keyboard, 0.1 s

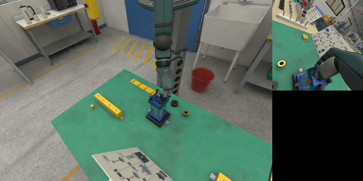R 93 464 397, 0 100 0, -4 0 -100, 5, tips 16 32 125, 16 61 126, 6 45 71. Base. Camera 645, -8 72 69, 99 11 0

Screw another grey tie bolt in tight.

> z4 thumb -4 0 0 index 4 -1 0
